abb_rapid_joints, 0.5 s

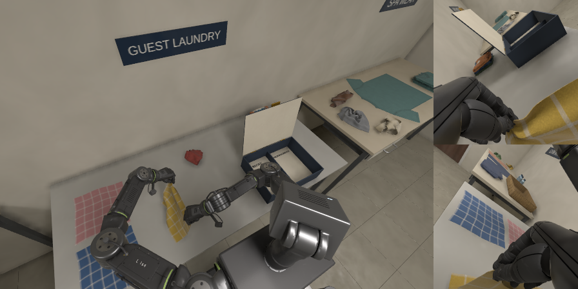R joints 62 17 -83 122 41 -60 33, 344 143 214, 6 18 -98, 31 93 19, 0, tips 13 34 106, 18 42 106, 4 40 106, -10 38 102, -23 40 92. L joints 84 44 -96 77 131 -53 -64, 569 145 215, -1 -16 -99, -18 97 -16, 0, tips 12 -43 102, 19 -44 106, 3 -41 105, -11 -38 102, -23 -40 92. Torso joints 800. Base. Camera 51 213 1116, 54 -33 -77, -47 -88 5
T_ROB_R: MoveAbsJ [62.0,16.9,-83.4,121.5,41.2,-60.0,32.7], vmax, fine, tool0;
T_ROB_R: g_MoveTo 0.0;
T_ROB_R: Set_thumb [12.6,34.5,105.8];
T_ROB_R: Set_index [18.4,42.2,105.6];
T_ROB_R: Set_middle [3.6,39.6,106.3];
T_ROB_R: Set_ring [-10.1,37.8,101.7];
T_ROB_R: Set_little [-23.5,40.2,91.8];
T_ROB_L: MoveAbsJ [84.1,44.1,-96.4,77.3,130.7,-52.7,-64.3], vmax, fine, tool0;
T_ROB_L: g_MoveTo 0.0;
T_ROB_L: Set_thumb [11.8,-43.5,101.9];
T_ROB_L: Set_index [19.0,-43.7,106.0];
T_ROB_L: Set_middle [2.7,-41.2,105.1];
T_ROB_L: Set_ring [-10.8,-38.4,101.8];
T_ROB_L: Set_little [-23.3,-39.9,92.0];
Set_torso [800.5];
Set_base [0.0,0.0,0.0];

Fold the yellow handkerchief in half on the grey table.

T_ROB_R: MoveAbsJ [66.6,27.5,-76.3,129.8,54.0,-53.1,25.2], vmax, fine, tool0;
T_ROB_R: Set_thumb [14.2,49.9,100.3];
T_ROB_R: Set_index [17.1,34.6,102.6];
T_ROB_R: Set_middle [3.3,35.6,104.4];
T_ROB_R: Set_ring [-10.5,38.6,102.1];
T_ROB_R: Set_little [-23.4,40.9,91.8];
T_ROB_L: MoveAbsJ [87.1,42.0,-91.4,76.7,135.4,-53.5,-61.9], vmax, fine, tool0;
T_ROB_L: g_MoveTo 0.3;
T_ROB_L: Set_thumb [20.0,-78.3,74.0];
T_ROB_L: Set_index [14.0,-15.1,88.4];
T_ROB_L: Set_middle [5.0,-29.1,97.0];
T_ROB_L: Set_ring [-10.7,-38.2,101.7];
T_ROB_L: Set_little [-23.2,-39.9,92.0];
Set_torso [802.4];
